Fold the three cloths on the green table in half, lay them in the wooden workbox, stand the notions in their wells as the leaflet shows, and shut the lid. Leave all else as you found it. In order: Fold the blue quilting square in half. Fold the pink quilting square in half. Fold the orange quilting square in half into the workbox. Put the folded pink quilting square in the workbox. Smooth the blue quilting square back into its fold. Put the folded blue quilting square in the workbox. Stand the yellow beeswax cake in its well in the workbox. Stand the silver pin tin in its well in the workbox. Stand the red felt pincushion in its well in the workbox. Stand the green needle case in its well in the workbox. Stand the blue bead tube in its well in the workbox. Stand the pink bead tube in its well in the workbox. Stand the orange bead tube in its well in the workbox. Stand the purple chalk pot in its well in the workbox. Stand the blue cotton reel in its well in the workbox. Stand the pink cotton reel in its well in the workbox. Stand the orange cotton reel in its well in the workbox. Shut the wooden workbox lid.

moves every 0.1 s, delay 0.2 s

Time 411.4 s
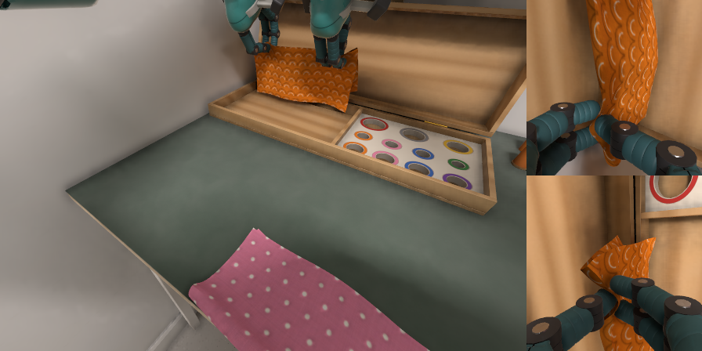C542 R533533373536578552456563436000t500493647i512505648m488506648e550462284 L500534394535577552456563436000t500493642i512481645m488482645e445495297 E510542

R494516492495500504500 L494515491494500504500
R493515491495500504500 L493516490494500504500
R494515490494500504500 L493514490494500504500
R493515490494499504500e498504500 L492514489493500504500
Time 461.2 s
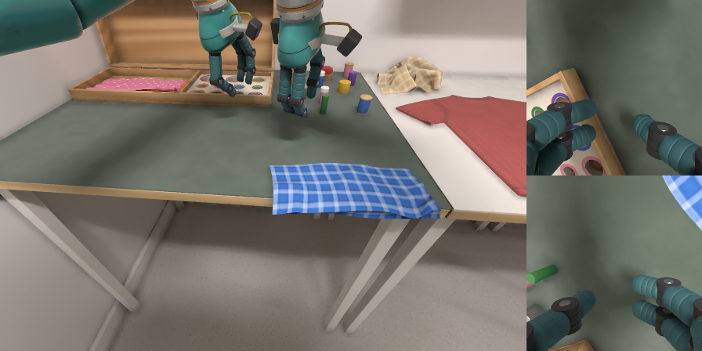C542 R519546353519594528446534423029t500476645i512522647m488522647e554463285 L489545376520594528445534424029t500523645i512478647m488478647e441504296 E510542

hold
hold
hold
R500499499
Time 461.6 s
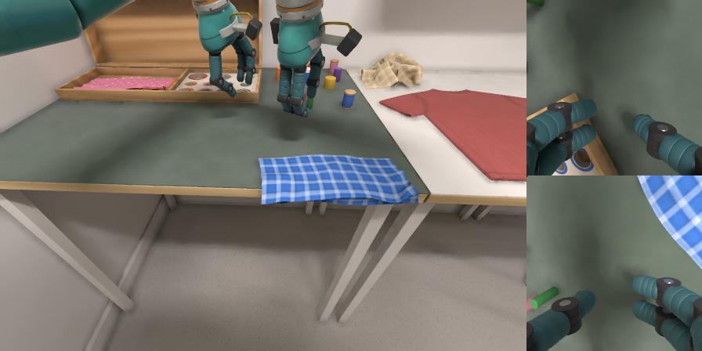C542 R519543351519594528448534422029t500476645i512522647m488522647e556459285 L488542374519594529448534422029t500523645i512478647m488478647e443501292 E510542

hold
hold
R504501497501498500500 L503501493501498500500
R509501492501496499500 L506501486501496500500
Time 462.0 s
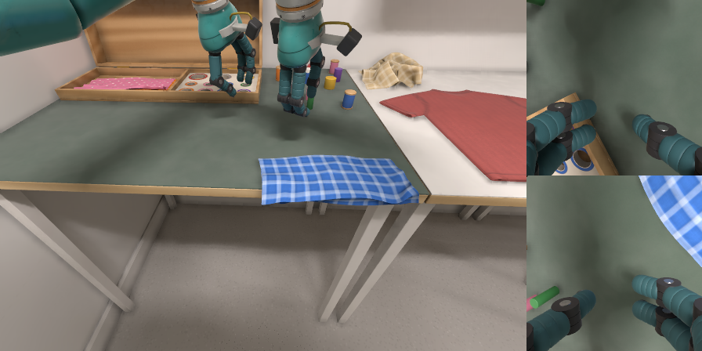C542 R519542351519594528448534422029t500476645i512522647m488522647e556459284 L488542374519594529448534422029t500523645i512478647m488478647e443501292 E510542

R513501489502494499500 L509502480502494499500
R514502487502493500500 L510502478502493499500
R516503486502492499500 L510504475502492499500
R517503484502491499500 L512503473503491499500
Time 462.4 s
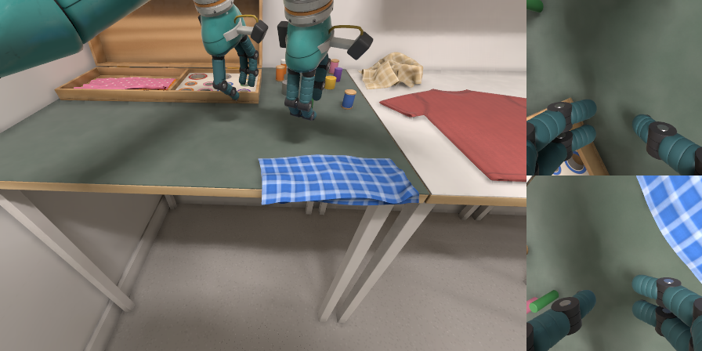C542 R522543348518593531453536420029t500476645i512522647m488522647e562457284 L491542369518593531452536420029t500523645i512478647m488478647e442506289 E510542

R519503483503490499500 L513504471503490499500
R520502482503490499500 L513504469503490499500
R521503481503490499500e526488492 L514504468503490499500
R521504481503490499500 L514504468503490499500
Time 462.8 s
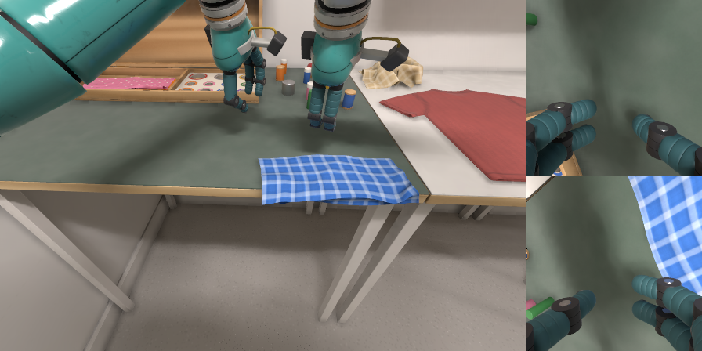C542 R530544342514592537464540416029t500476645i512522647m488522647e574453283 L495543357515592537464540416029t500523645i512478647m488478647e442515281 E510542

R520503481502490499500 L515503468503490500500
R520504481502490499500 L514504468503490500500
R519503483503490499500 L513503470503491499500
R518504484502491499500 L512504472502491499500
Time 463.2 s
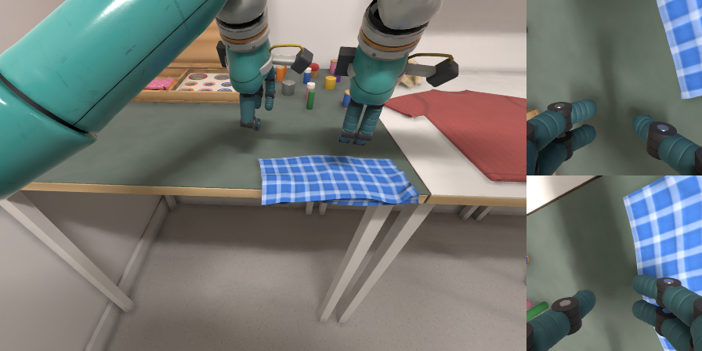C542 R538545334510590543477544413029t500476645i512522647m488522647e585449279 L501545344510590543478544413029t500523645i512478647m488478647e444524273 E510542

R516503485502492499500 L511503474502492499500
R515503486502493499500 L511502477502492499500
R513502488502494499500 L509503480502493500500
R511501491501495499500 L507502484502495500500
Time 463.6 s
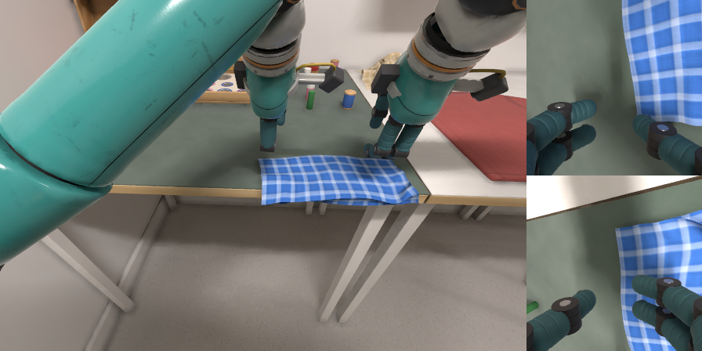C542 R546546327505588548490548413029t500476645i512522647m488522647e596447274 L506546332505588548490548413029t500523645i512478647m488478647e449529265 E510542

R506501495501497500500 L504502490
L501500497500499500500
L500500500
R500500500
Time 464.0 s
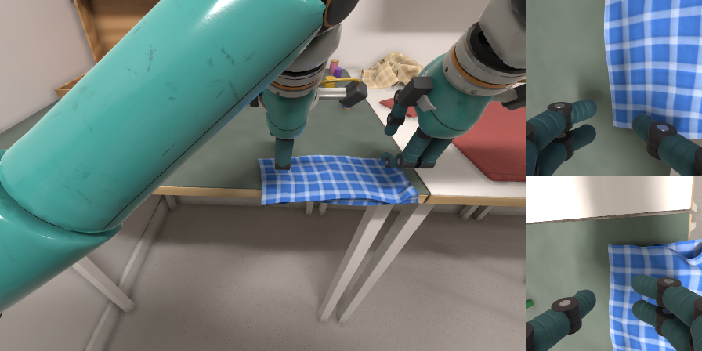C542 R550547323502586550497550414029t500476645i512522647m488522647e601447271 L509547325502586550497550414029t500523645i512478647m488478647e451531261 E510542

R500500500 L500500501
R500502503 L501502503
R499504506499500500500 L501504506
R499505509 L501505509
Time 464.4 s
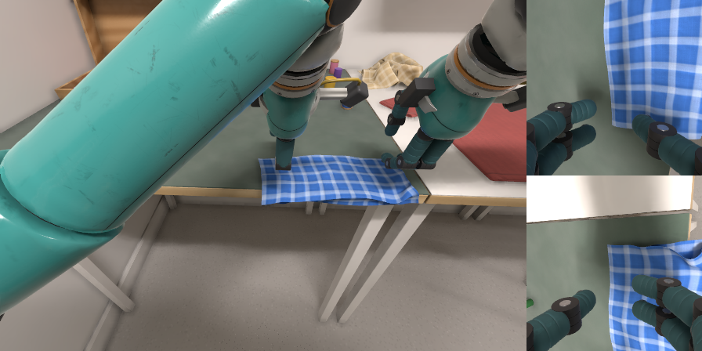C542 R551547324502586550497550414029t500476645i512522647m488522647e601447271 L509547325502587550497550413029t500523645i512478647m488478647e452531261 E510542

R500505510 L501506510499500500500
R500506511 L501506510
R499507511499500500500 L502507511
R499509510 L502508511499500500500
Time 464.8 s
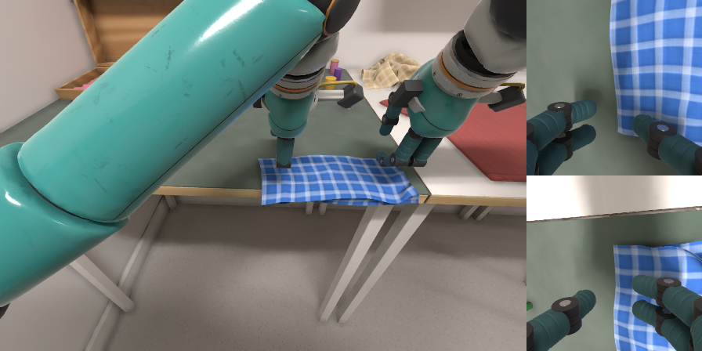C542 R550549327502587549497549413029t500476645i512522647m488522647e600449272 L510549329501587549497549413029t500523645i512478647m488478647e452530262 E510542

R499510508499500500500 L501509510
R500511506499500500500 L501510507499500500500
R500511504499500500500 L500511504
R500511502 L500510502499501500500
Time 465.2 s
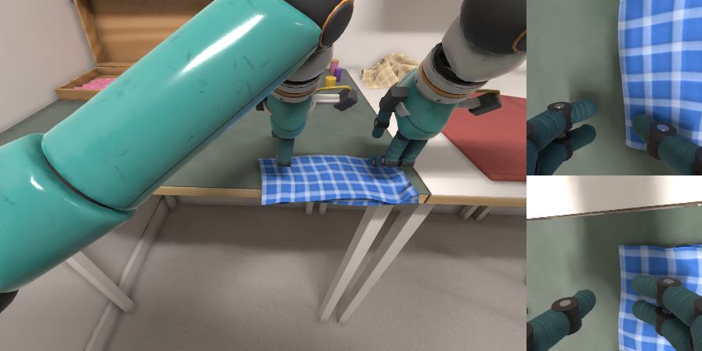C542 R550553331502588548497548412029t500476645i512522647m488522647e597451274 L511553333501588548497548412029t500523645i512478647m488478647e453529264 E510542

R501508501499500500500 L500508501
R500505500 L500505501
R500502500
Lt500502501
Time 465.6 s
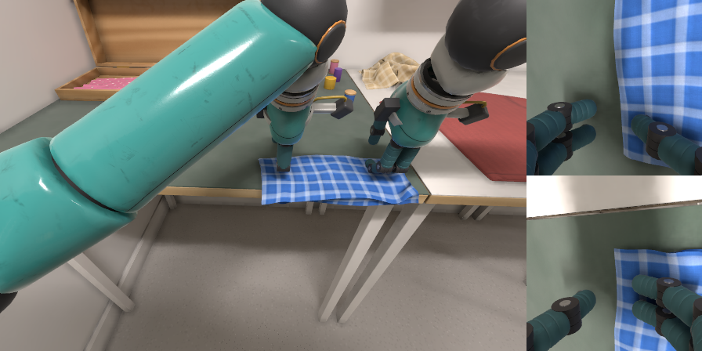C542 R550557332502588547497547412029t500476645i512522647m488522647e595454275 L511556334502588547496547412028t500522645i512478647m488478647e453529264 E510542

Lt500503501
Lt500504502
hold
Lt500505502
hold
R500500501 Lt500506502
R500500502
Lt500506502
Lt500507502
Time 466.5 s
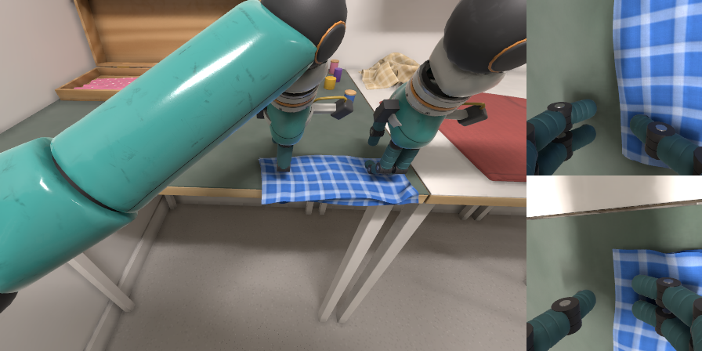C542 R550558332502588547497547412029t500476645i512522647m488522646e595455275 L511556334502588547496547412027t500522645i512478647m488478647e453529264 E510542

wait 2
R500501500 L500503500t500507502
R500502500
R500502500 Lt500508502
hold
R500502499i500501500 L500503498
R500502497m500502501 L500503496t500508502
R500501494 L499503493
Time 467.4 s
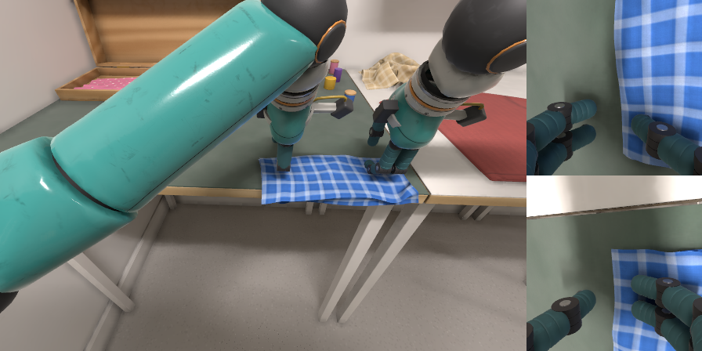C542 R550558332502588547497547412029t500476645i512522646m488521646e595455275 L511556334502588547496547412028t500523645i512478647m488478647e453529264 E510542

R500501492i500503501 L499503491
R500501491m500504501 L499503490t500509502
R500501490 L499503489
R500501490i500503501m500505501 L499503489
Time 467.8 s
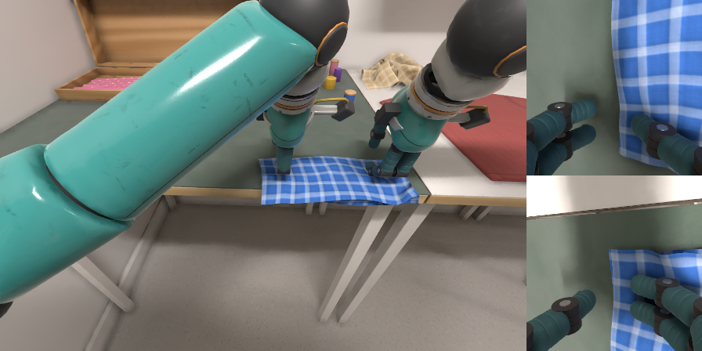C542 R550558330502588547497547412028t500476645i512521646m488520646e596455275 L511556332502588548497548412028t500523645i512478647m488478647e453530262 E510542

R500501490 L500503489e497503497
R499501490i500504501m500505501 L500503489t500510502
R499502490m500505501 L499503489
R500502491 L499503490
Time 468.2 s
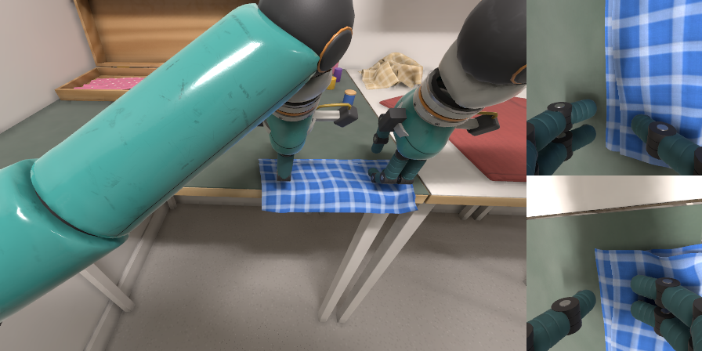C542 R550558326502588547497547412028t500476645i512521646m488521646e598455274 L511556328502588548497548412028t500523645i512478647m488478647e452531260 E510542

R500502492m500506501 L499503491
R500502494i500505502m500506502 L499503493
R500502495500500500500 L499503495
Rm500507502
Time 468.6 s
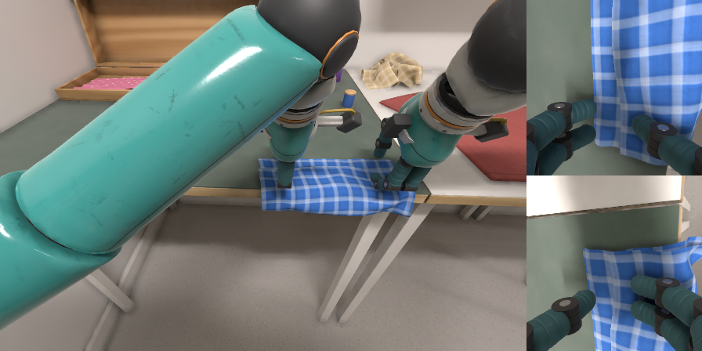C542 R549558323502588547497547412028t500476645i512521646m488521646e599455273 L511556325502588548497548412029t500523645i512478647m488478647e451532259 E510542

L500503497
L500503498t500510502
Ri500506501m500507502
hold
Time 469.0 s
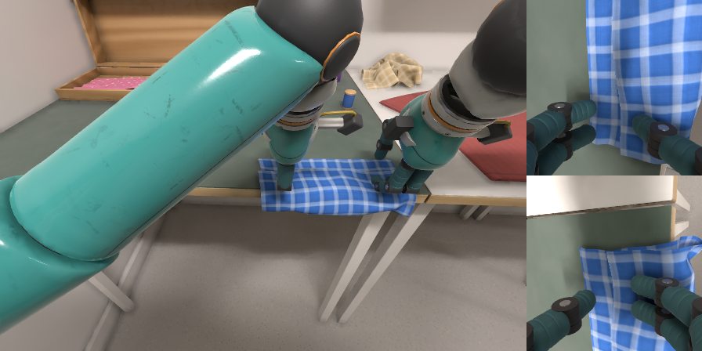C542 R549558322502588547497547412028t500476645i512521647m488521646e599455273 L510556323502588548497548412029t500523645i512478647m488478647e451533258 E510542

Rm500508502
Ri500506501
hold
Ri500506501 Lt500509502
Rm500508502
Rm500509502
hold
Lt500508502
hold
R501502500 L500503500
R501502501m500509502 L500503502
R501503504i500505502 L500503504
R501503506 L500503507t500507502
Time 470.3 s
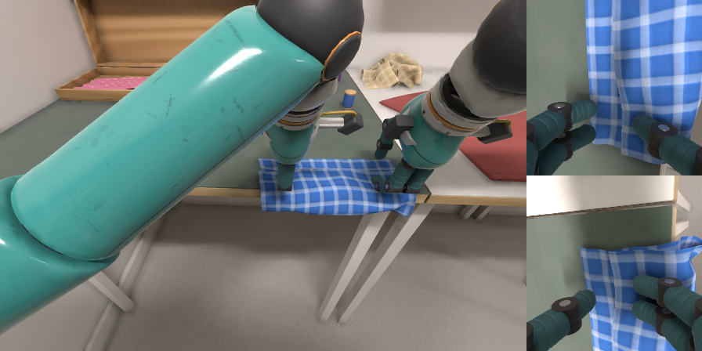C542 R549557322502588547497547412030t500476645i512523646m488523647e599455273 L511556324502588547497547412029t500524645i512478647m488478647e451533258 E510542

R501503508 L500504509
R501504510i500503501 L499505510t500504501
R502504511i500502500m500505501e494500503 L499505511500499500500t500503501
R502504511i500501500m500504501 L499505511t500502501
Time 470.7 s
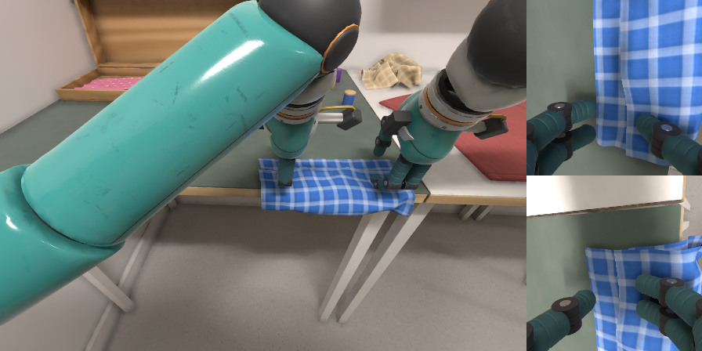C542 R549560328502588547495547412033t500476645i512525647m488526647e597457277 L510558331503588547495547412032t500527646i512478647m488478647e450535266 E510542

R502505510m500503501 L499505511t500501501
R501505509i500499500m500502501 L499505510
R501504508m500502501 L499504509t500501501
R502504508i500499501m500501502 L499504509t500501501
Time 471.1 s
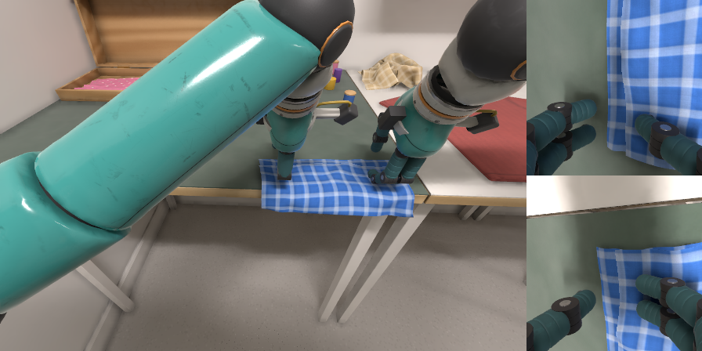C542 R549560327502588547495547412032t500476645i512525647m488526647e595457274 L510559330503589546495547412031t500525646i512478647m488478647e450534264 E510542

R502504507 L499504507
R502503505i500499500 L499504505
R501503503m500502501 Lt500502501
R501502503 L499502503
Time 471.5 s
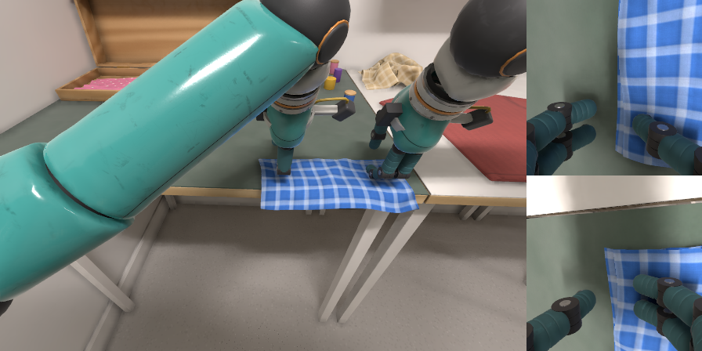C542 R549560330502588547495547412030t500476645i512523647m488523647e594457274 L510559333503588547495547412029t500524646i512478647m488478647e451533265 E510542

R501497502 L499497502
R501489501 L500491501
R500482495502500500500m500501500 L500485495502500500500t500501500
R498480487504500500500m500498499 L499483487504500500500t500499499
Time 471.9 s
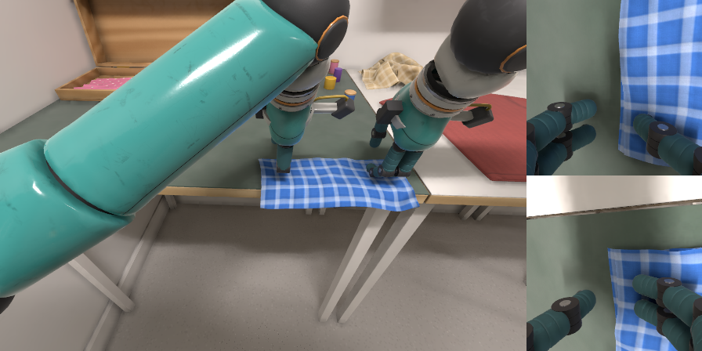C542 R550556330502588547497547412031t500476645i512523647m488524648e596454275 L510555332502588547497547412030t500525647i512478647m488478647e453529263 E510542

R498486479506500499500 L498487478506500500500
R497491474507500499500 L498492474506500500500
R496497471506500500500 L497498471506500500500
R496501471505500500500 L497501471505500500500e489511484
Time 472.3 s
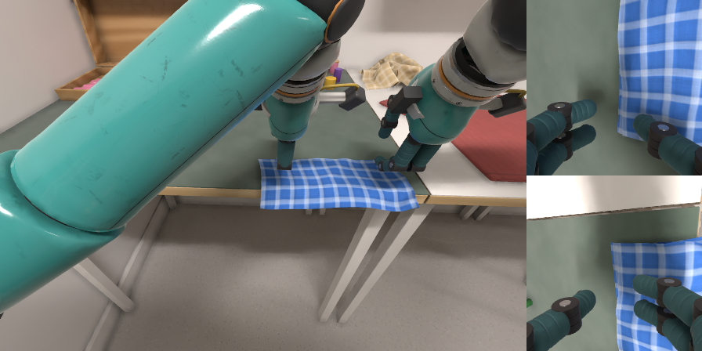C542 R548552324503585553496553415030t500476645i512523647m488523647e598453271 L509551327503585552495553415030t500524646i512478647m488478647e450534263 E510542

R497504475504500500500 L498504474503500500500
R498506480 L498505480502500500500
R499504489501500500500 L499503489
hold
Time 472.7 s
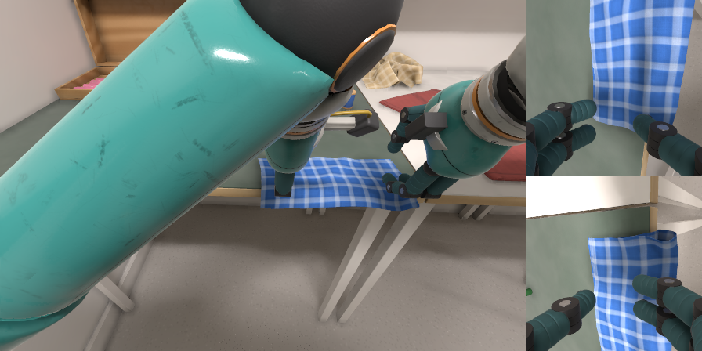C542 R548549312502581558497558419030t500476645i512523647m488523647e604453270 L509548315502581558497558419030t500524646i512478647m488478647e447535254 E510542

hold
hold
hold
hold
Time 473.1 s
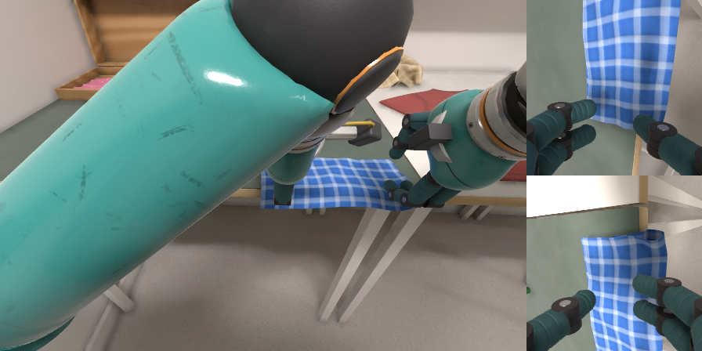C542 R548549311502581559497559419030t500476645i512523647m488523647e604454270 L509549313502581559497559419030t500524646i512478647m488478647e447536252 E510542

R500501499
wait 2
R500501500
hold
Rt500496500i500504500m500504500 Lt500504500i500496500m500496500
R500501499501500500500t500488500i500512500m500512500 L501502498501500500500t500512500i500487500m500487500
R501502497502500500500t500482500i500517500m500517500 L502503496503500500500t500517500i500482500m500482500
R501503496502500500500t500486500 L503504496503500500500
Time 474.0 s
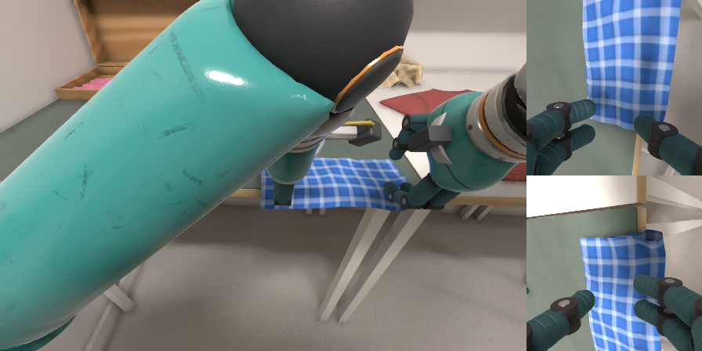C542 R548550310502581559497559419034t500474645i512525647m488525647e604455270 L509549313502581559497559419034t500526646i512476647m488476647e447536252 E510542

R502503496502500500500 L503505496503500500500
R502504496503500500500 L503505495503500500500
R502505495504500500500 L503505495503500500500
R502505495504500500500 L504506495504500500500
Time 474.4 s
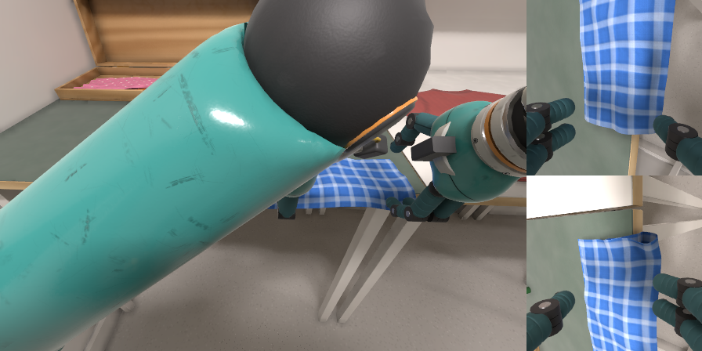C542 R549551309502579561497562421064t500459646i512540647m488540647e605457269 L510551311502578562497562422064t500541646i512460647m488460647e446537250 E510542

R503506495504500499500 L504508495505500500500
R502507496504500500500 L502510496
R501509497503500500500 L501511497502500499500
R501510498502500500500 L501511499502501499500
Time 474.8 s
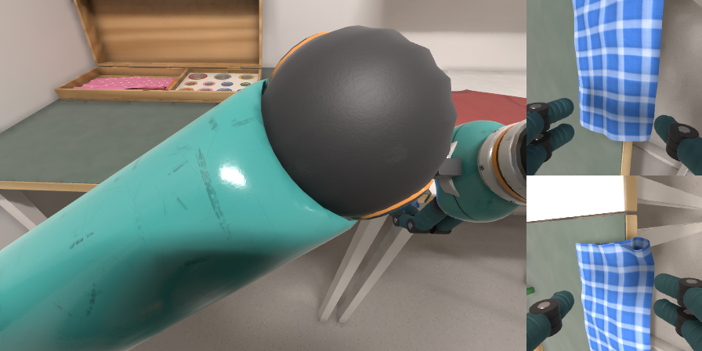C542 R550553307503575566497566425065t500458646i512540647m488540647e606461268 L512553309502574567497567426065t500542646i512459647m488459647e445538248 E510542

R501511499502500500500 L500512499502501500500
R500511500 L500513499
R500511500502500500500 L501513500502500500500
R501510501502500500500 L500512502
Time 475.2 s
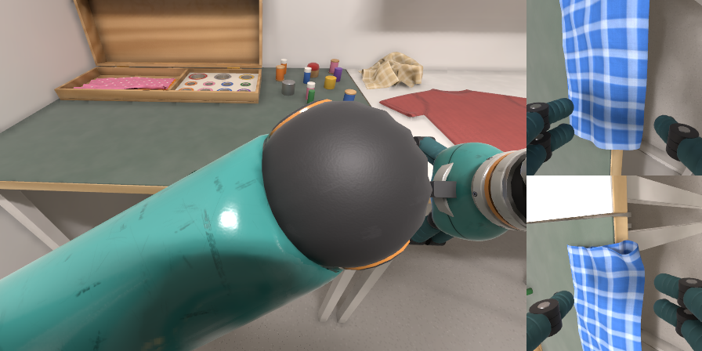C542 R550557306502573569497569427065t500458646i512540647m488540647e606466268 L512558309503573569497569427065t500542646i512459647m488459647e443539245 E510542

R501510503502500500500 L500510503502500500500
R500507505 L501507505
R500504506 L501505507
R501502509e496497503 L501502510
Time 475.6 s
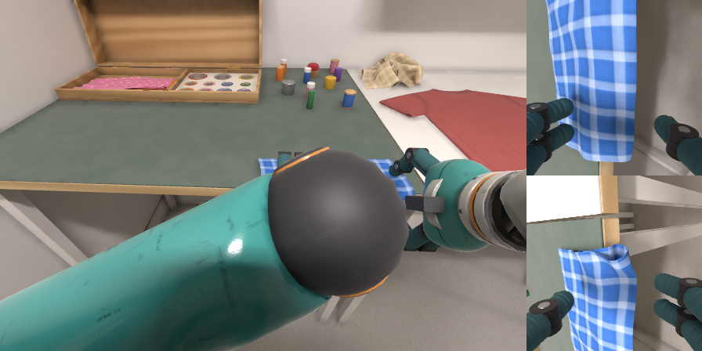C542 R550561307502571571497571429065t500458646i512540647m488540647e606470268 L512563310502571571497571429065t500542646i512459647m488459646e442540244 E510542

R501501511 L501500511
R500499511 L501498511e501496510
R500498509 L501497509
R500496507 L500494507499500500500
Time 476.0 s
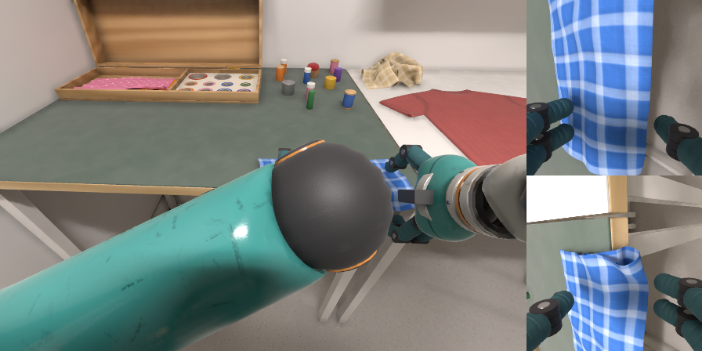C542 R551562311503571571497571429065t500458646i512540647m488540647e604470269 L513564314502571571497571429065t500542646i512459647m488459646e443539246 E510542

R501495506499500500500 L500492505
R500494504 L500491502499500500500
R500493503499500500500 L500492501498500500500
R500493502498500500500 L500493501
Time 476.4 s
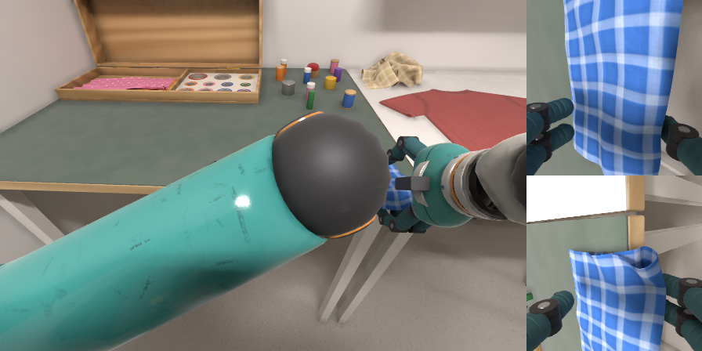C542 R551561314502571570497570429065t500458646i512540647m488540647e604468269 L513561317502571570497570429065t500542646i512459647m488459646e443538249 E510542

R501493501 L500493500
R500494500499500500500 L500493500499500500500
R500495500 L501493501
hold
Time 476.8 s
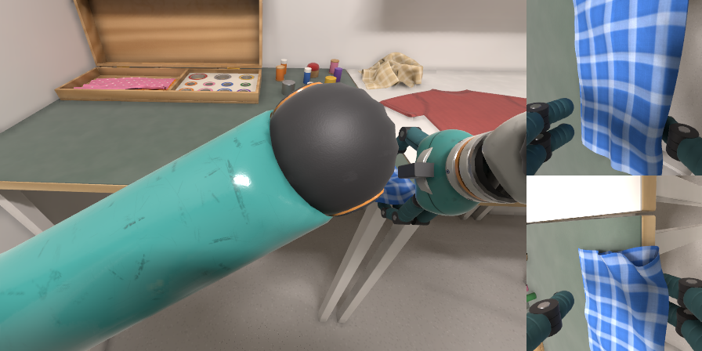C542 R551558315502573569497569427065t500458646i512540647m488540647e604465269 L513558317502573569497569427065t500542646i512459647m488459647e444537250 E510542

L500499500
R500500500
hold
hold
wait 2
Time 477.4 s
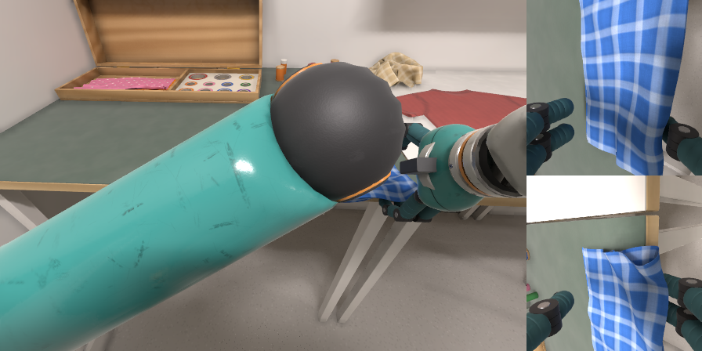C542 R551557315502573569497569427065t500458646i512540647m488540647e605464269 L513557317503573568497568427065t500542646i512459647m488459647e445537250 E510542

R500499500
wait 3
R500501499t500505500i500495500m500495500 L500501499t500495500i500505500m500505500
R500502498 L500502498
R500503498t500505500i500495500m500495500 L500502497t500495500i500505500m500505500
R500503498t500505500i500495500m500495500 L500502498t500495500i500505500m500505500
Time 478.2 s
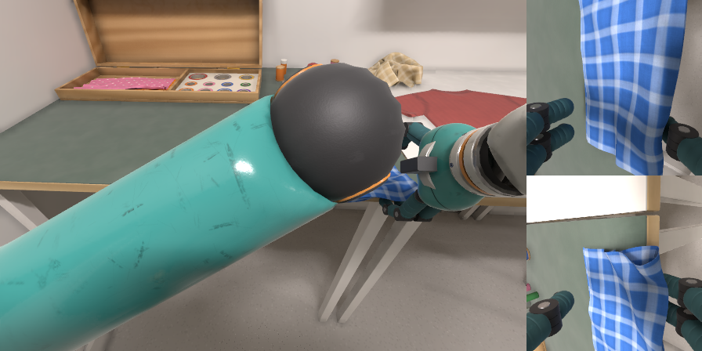C542 R551556315502573569497569427064t500459646i512540647m488540647e605464269 L513557317503573568497568427064t500541646i512460647m488460647e445537250 E510542

R500502498t500505500i500495500m500495500 L500501498t500495500i500505500m500505500
R499502498t500505500i500495500m500495500 L500501498t500495500i500505500m500505500
R499502498t500505500i500494500m500495500 L500502498t500495500i500505500m500505500
R500502498t500505500i500494500m500494500 L500502498t500494500i500505500m500505500
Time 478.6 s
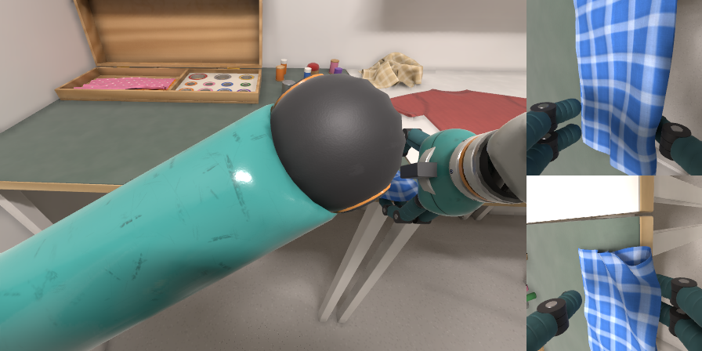C542 R551557314502573568497569427051t500465646i512533647m488533647e605465269 L513558316503573568497568427051t500534646i512466647m488466647e445537250 E510542

R500501498t500505500i500494500m500494500 L499502498t500494500i500505500m500505500
R500501498t500505500i500494500m500494500 L499502497t500494500i500505500m500505500
R500502498t500505500i500494500m500494500 Lt500494500i500505500m500505500
R500502498t500505500i500494500m500494500 L500501498t500494500i500505500m500505500
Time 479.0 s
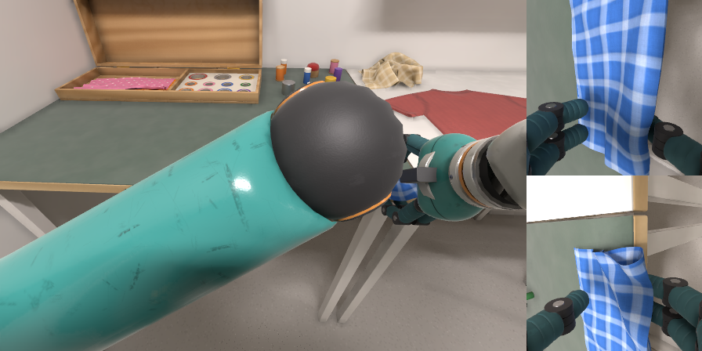C542 R550558313502573568497569427039t500471646i512527647m488527647e605465269 L513558315503573568497568427039t500528646i512472647m488472647e444538249 E510542

R500502498t500505500i500494500m500494500 L500502498t500494500i500505500m500505500
R500502498t500505500i500494500m500494500 L500502497t500494500i500505500m500505500
R500502497t500505500i500494500m500494500 L500502498t500494500i500505500m500505500
R500502497t500505500i500494500m500494500 L500501498t500494500i500505500m500505500
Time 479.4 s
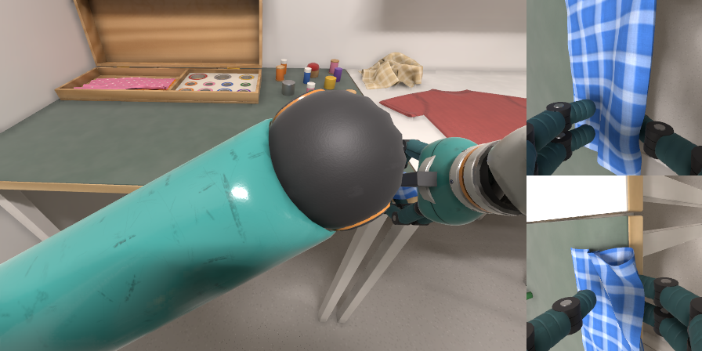C542 R550559312502573569497569427026t500477646i512520647m488520647e605466269 L513559314503573568497568427026t500521646i512478647m488478647e444538248 E510542

R500502498t500505500i500494500m500494500 L500501498t500494500i500505500m500505500
R500502498t500505500i500494500m500494500 L500502498t500494500i500505500m500505500
R500502498t500505500i500494500m500494500 L500502498t500494500i500505500m500505500
R500502498t500505500i500493500m500494500 L500502498t500494500i500505500m500505500
